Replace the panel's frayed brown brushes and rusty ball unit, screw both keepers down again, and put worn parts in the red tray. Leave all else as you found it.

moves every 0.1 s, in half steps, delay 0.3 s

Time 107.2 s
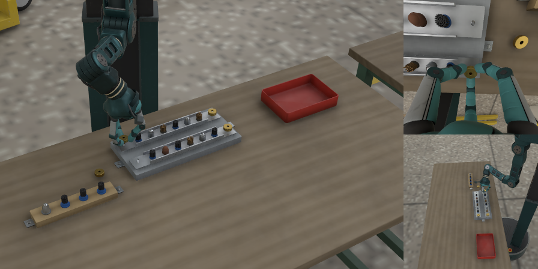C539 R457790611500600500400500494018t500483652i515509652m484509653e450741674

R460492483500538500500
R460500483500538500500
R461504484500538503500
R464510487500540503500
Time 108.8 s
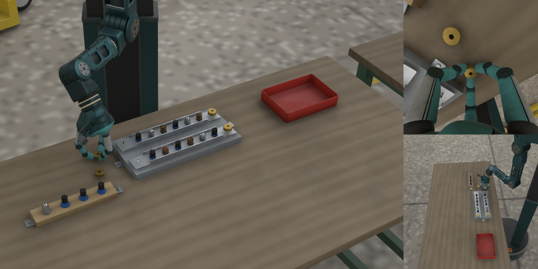C539 R439800604500600500427500568020t500482652i516509652m484509653e451741677

Rt500494500i505503500m495503500
Rt500495500m495503499
Rm497502499
hold
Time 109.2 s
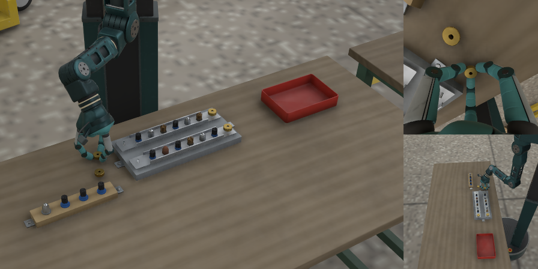C539 R439800604500600500427500569025t500480652i518510652m482511653e451741677

hold
hold
R500482500t500501500i498499500m502499500
R502464501500498500500t500505498i493496497m507496497
R509442505500494500500t500501499i498499499m502499499
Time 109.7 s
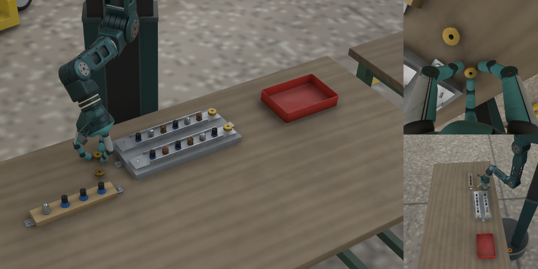C539 R439800604500600500427500569034t500475652i522513652m478513652e451741677

R521432512500490500500t500506498i493496497m507496497
R541444523500488500500t500498502i503502502m497502502
R559468532501486498500
R577486545501484498500
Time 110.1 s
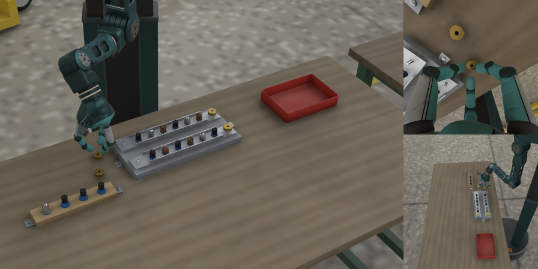C539 R441791604500600500425500567026t500478651i518510651m482510651e451741677

R591496553500480500500
R598500557500478500500
R597500555501478498500
R597500555500478497500
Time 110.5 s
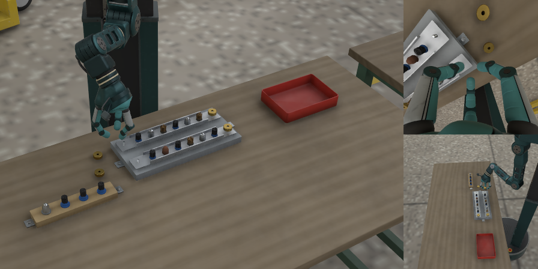C539 R452785610500600500420500560030t500477653i520512652m480512652e452740684

R597500555500478497500
R597500555501478498500
R598500554501478498500
R600500555500478497500
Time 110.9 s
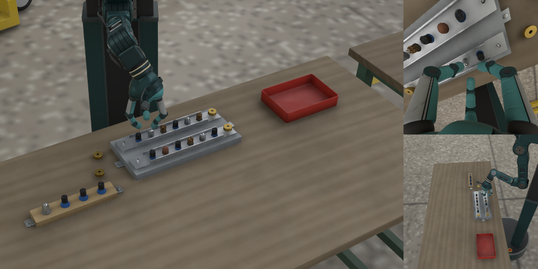C539 R475785624499600500410499544031t500476653i520512653m479512652e447738694

R600500555500478497500
R600500555501480498500
R596500552501482498500
R586500546501484498500
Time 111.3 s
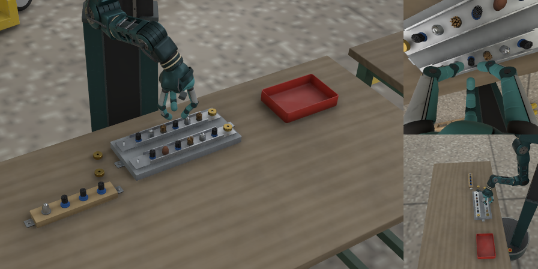C539 R492785634499600500405499531031t500476653i521512653m479512652e437738691

R571502539501488498500
R545506527501494498500
R524508515501496498500
R511508506
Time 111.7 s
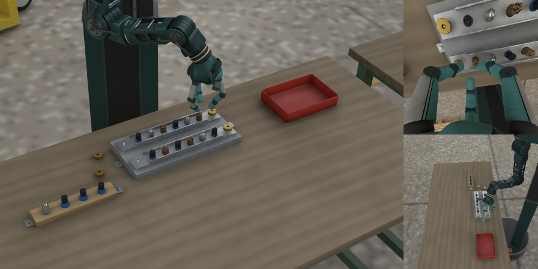C539 R514785646499600500401499517031t500476653i521512653m479512652e439740681

hold
hold
hold
R500510497
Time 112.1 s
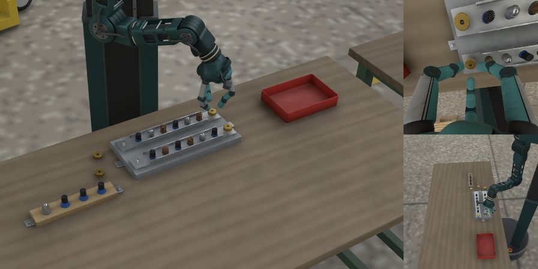C539 R519786649500600500401500514031t500476653i521512653m479512652e442740678

R500520497
R501526498
R500528500
R500522500
R500516500
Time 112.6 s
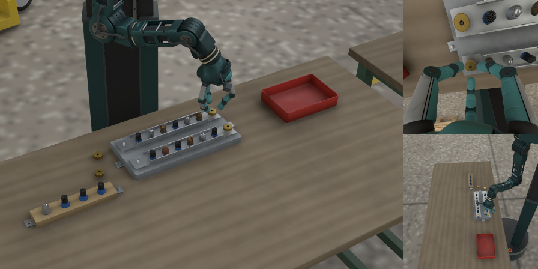C539 R519788649500600501401500514031t500476653i521512653m479512652e442740678

R500508500
hold
hold
Rt500504500i497498500m502499500
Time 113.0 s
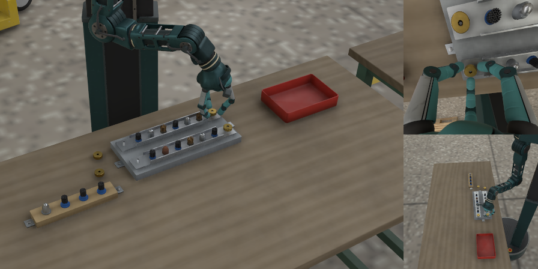C539 R519793649500600501401500514031t500476653i521512653m479512652e442740678

Rt500506500i495497500m504498500
R500500500t500506500m504497500
Rt500501500i495497500m504497500
Rt500500499i496498500m505497500
Rt500505498i496498498m504498498
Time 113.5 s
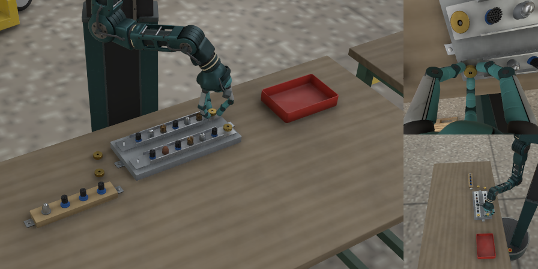C539 R519793649500600501401500514024t500480653i518510653m481511653e441740678

Rt500511496i491494495m509495495
Rt500516494i485491491m515491491
Rt500515493i484490490m516491491
hold
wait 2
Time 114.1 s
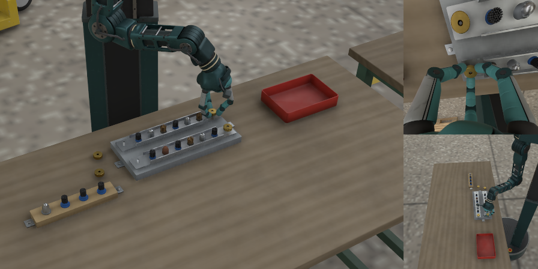C539 R519793649500600501401500514019t500482653i515509653m484509652e441740678

Rt500520489i477486484m523487485
R497500500500496500500t500523487i473484480m527484481
R497500500500460500500t500524487
R497500500500420500500
R498500499500396500500i472484480
R498500499500386500500
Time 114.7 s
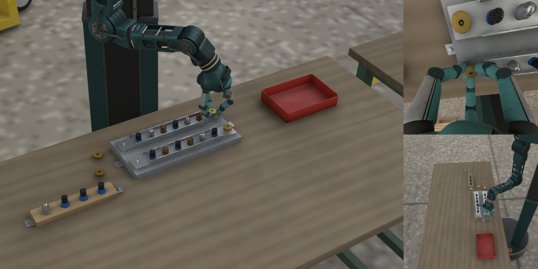C539 R519793649500600501401500513018t500483652i515508652m485509652e441740678

R498500499500382500500
R498500499500386500500t500520489i476486483m523487485
R498500499502420501500t500509496i489493494m510494495
R498498499502464501500t500499500i500500501m500500501
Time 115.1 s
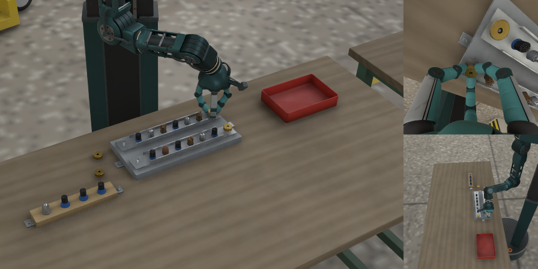C539 R519794649500600500420500440017t500483652i515508652m485509652e448741675

Rt500499500i501500500m499501500
R500500500500502500500t500499500i501501500m499501500
R500502500500538500500t500499499i501501499m498501499
R498502499500582500500t500496499i504502499m497502499
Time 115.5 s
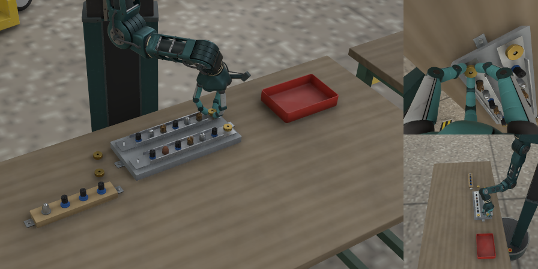C539 R519793649500600500455500411021t500481653i516509653m484509653e456740670

R498500499500608500500t500495500m496502500
R500498500500614500500t500496500i503502500m498501500
R500498503500610500500t500499500
R500500503498604499500
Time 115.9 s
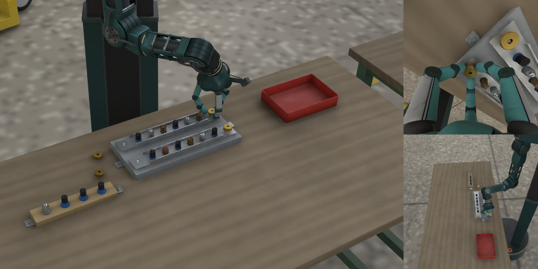C539 R519794649499600500432499427025t500479652i518510652m482510652e452741672

R502500501500580497500t500505500i497498500m503498500
R500500500500540497500
R500500500t500504500i496498500
Rt500505500i496498500m503498500
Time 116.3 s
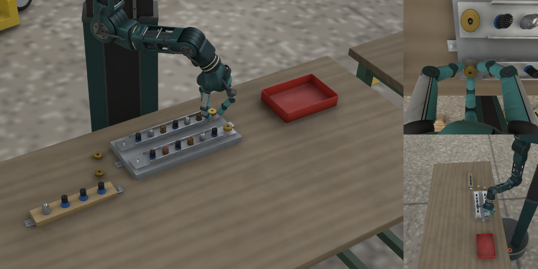C539 R519793649499600500400499497030t500476652i520512652m480512652e443740678

R500500500500478500500i496498500
R500500500500438500500t500501500i499500500m500500501
R499502502500406500500t500508496i489494494m510494495
R500502500500390500500t500517490i479488486m521488487
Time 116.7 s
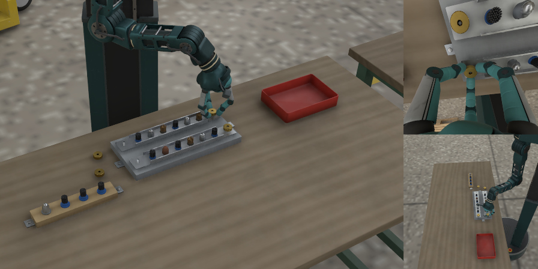C539 R519793649500600500401500513022t500481653i517510652m483510652e441740678

R500500500502386501500t500523486i472484480m527484480
R500498500500384500500m525485482
R499498502500400500500t500514494i483490491m516491491
R499498502500442500500t500502499i497499499m503498499
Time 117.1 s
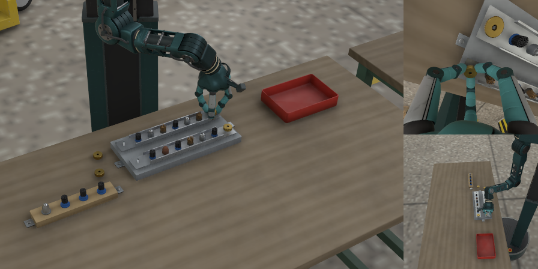C539 R519794649500600500414500449018t500482652i515509651m485509651e447741676

Rt500499500i501501500m499500500
Rt500498500i501501500m499501500
R500498500502518501500t500498500i502501500m498501500
R500500500502562501500t500497500m498501500
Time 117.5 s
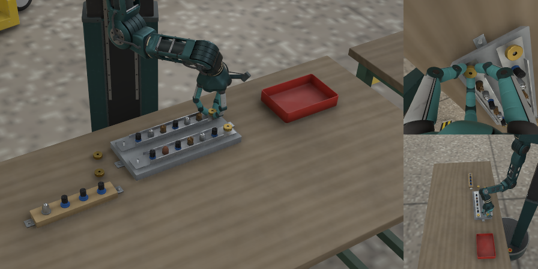C539 R519794649500600500455500411019t500482652i515509652m485509652e456740670

R500500500500598500500i502501499m498501500
R497500500500614500500
R497498500498614499500
R499500502498608499500t500499500i501501501m499501500
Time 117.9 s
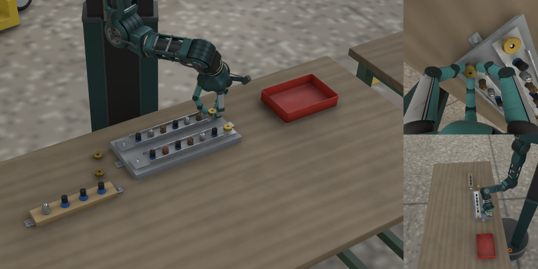C539 R519794649499600501432500427025t500479652i518510652m482510652e454740671

R502500501498594499500t500502500i500500501m501499500
R503500500498558499500t500504500i498499501m503498500
R503500500500522500500i497498500
R500500500500504500500t500504500i496498500m503498500
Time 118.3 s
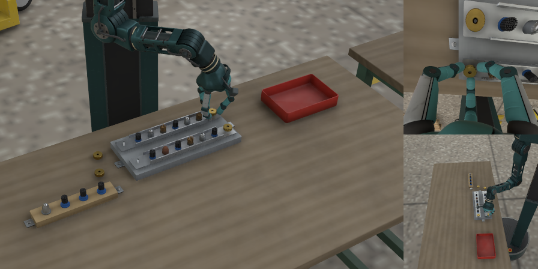C539 R519793649500600500400500497028t500477652i520511652m481511652e443740678

R499500502500494500500t500499500i496498500m499500500
R497500500500458500500i496498500
R498500499500420500500t500505498i495497498m505497498
R501500498500396500500t500515494i486492492m516491492
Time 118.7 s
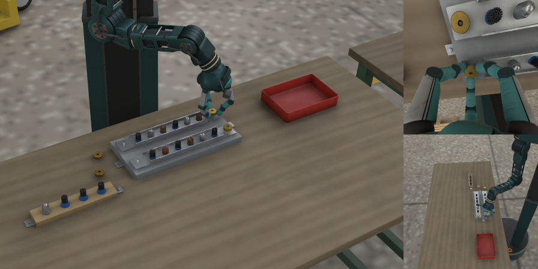C539 R519793649500600500401500515023t500481652i517510652m483510652e441740678

R503500500500388500500t500523489i478487485m524486485
R502500501500384500500t500525487i474485481m526485482
R502498501501388498500t500521489i478487485m522487486
R502498501503420500500t500509496i490494495m509495495
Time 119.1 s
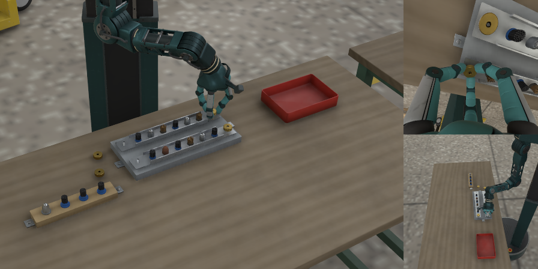C539 R519793649500600500409500458018t500481652i515508652m485509651e446740677

R502498501502464501500t500499500i501500500m499500500
Rt500498500i501501500m499501500
R500500503499504502500t500498500i502501500m499501500
R499500502499540502500t500498500i502501500m499501500
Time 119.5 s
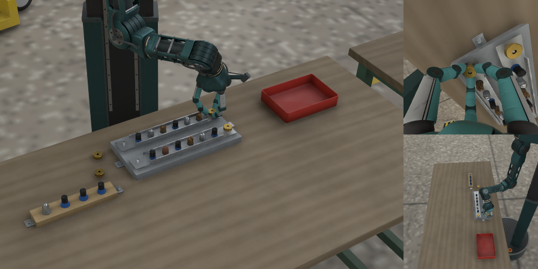C539 R519793648501600501455501411018t500481652i514508652m485509651e456740670

R500500500500584500500t500497500i502501500m498501500
R500500500500610500500t500498500
R499500502500614500500
R499500502498610499500i502501500m499501500
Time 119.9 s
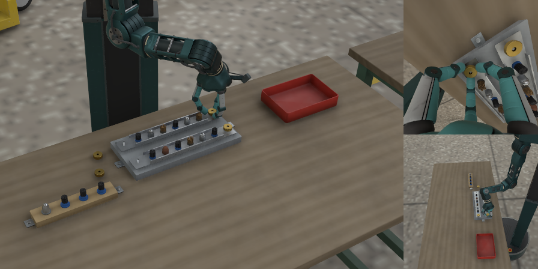C539 R519793649500600500440500420024t500479652i517510652m483510652e455740671

R500500500498606499500
R500500500498580499500t500505500i496498500m503498501
Ri496498500m503498501
R500500500500510500500t500505500
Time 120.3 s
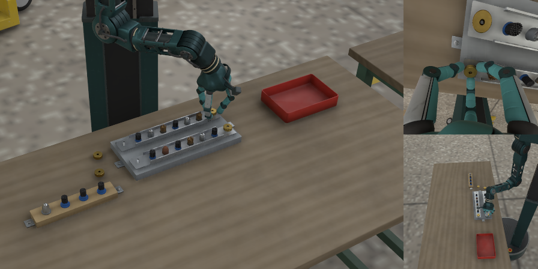C539 R519793649500600501401500488028t500477652i519511652m481511652e445740677

R500500500t500499500i496498500m504498500
Rt500508496i491495495m509495495
Rt500515492i482490489m519489488
Rt500522488i475485482m526485482
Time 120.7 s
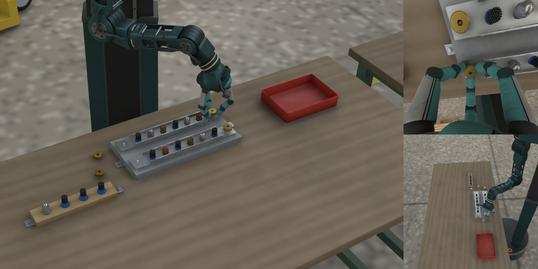C539 R519793649500600500401500515022t500480653i517510653m483510653e441740678

R500498500500476500500t500519491i478487486m522487486
R500498500500436500500t500516492i481489488m520488487
R499498502500406500500t500514494i484490491m518490490
R499498502500392500500
R500498500500386500500t500514494m517490490
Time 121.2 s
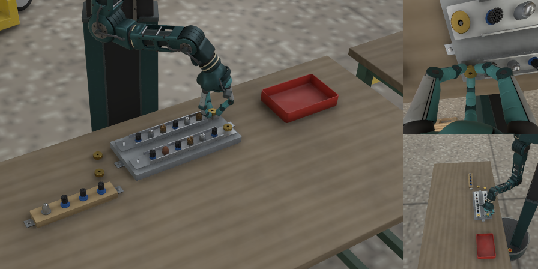C539 R519794649500600500400500509018t500482651i514508651m485509652e442740678

R500498500500384500500i484491490m516490490
R500498500501400498500t500508497i490494495m510494495
R500498500503442500500t500501499i498499499m502499499
R498498499502498501500t500499500i501500500m499500500
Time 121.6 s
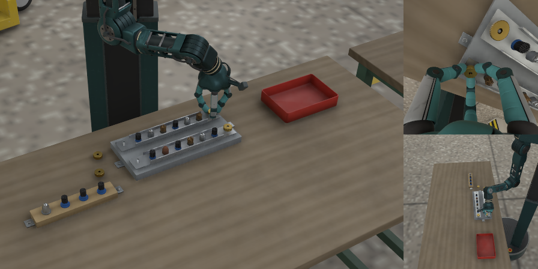C539 R519793649500600500420500439018t500482652i515509652m485509652e450741674

R497500500499558502500t500498500i501501500
R497500500499598502500t500498500i502501500m499501500
R499500502500614500500t500498500i502501500m498501500
R499500502498614499500t500497500i502501500m497502500
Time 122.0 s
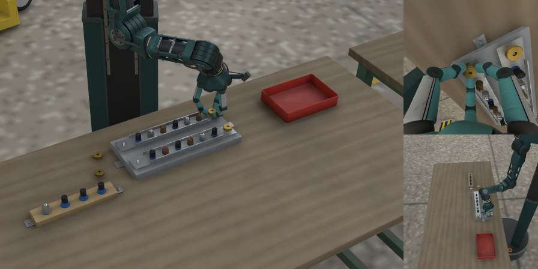C539 R519793649500600501453501412021t500481652i516509652m483510653e456740670

R500500500498610499500m498501500
R503498500498596499500t500504500i497498500m503498500
R503498500500558497500
Rt500505500i496498500m505497500
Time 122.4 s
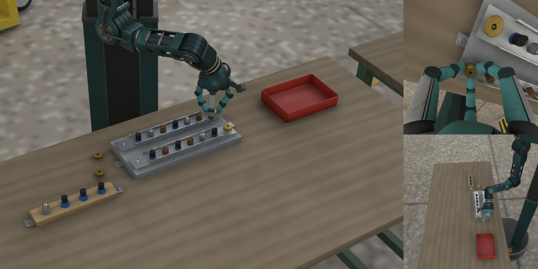C539 R519793649499600500405499468026t500478652i518510652m482511653e446741677

R500500500500504500500t500503500i499500500m501499500
R499500502499492502500t500504498i495497498m507496497
R499502502499454502500t500508496i489494494m512493493
R500502500502416501500t500511494i485491491m516491491
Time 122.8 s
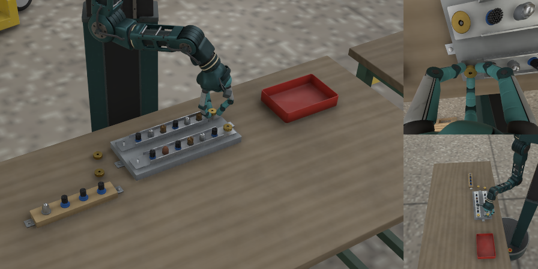C539 R519793649501600500401500513022t500481653i516509653m483510653e441740678

R500500500503396500500t500509496i489494494m511494494
R500500500501388498500t500510496i488493494m512493494
R500500500500384500500t500511495i487492493m513492493
R500500500500388500500t500510496i489493494m511493494
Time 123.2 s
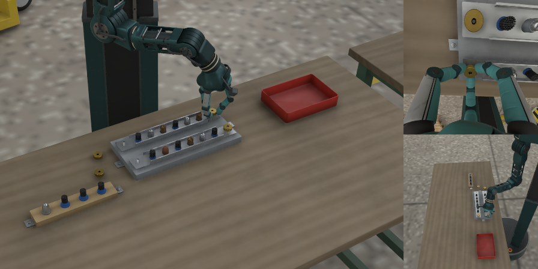C539 R519793649499600500401499483019t500482652i515509652m485509652e444740677

R500498500500426500500t500504498i496497498m504497498
R500498500500476500500t500499500i501500500m499500500
R500500500502538501500t500498500i501501500
R499500502500586500500t500498500i502501500m499501500
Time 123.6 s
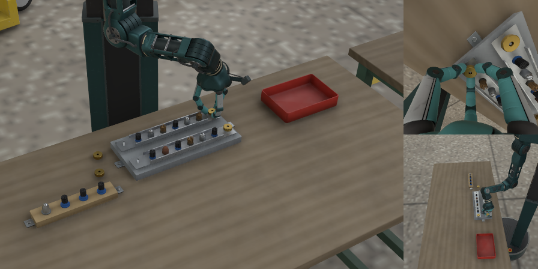C539 R519793649500600500437500422019t500482652i515509652m485509652e455740671

R499500502500612500500t500498500i502501500m499501500
R499498502500616500500t500497500i503502500m498501500
R500500500500612500500t500498500
R501500498498606499500t500501500i500500501m501499500
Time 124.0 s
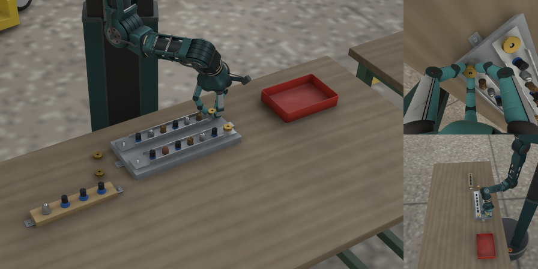C539 R519793649500600500431500427023t500479652i517510652m483510652e452741672

R503500500498574499500t500505500i497498500m504497500
R502498501498534499500i496498500
Rt500505500i495497500m505497500
R500500500t500501499i499499499m502499499
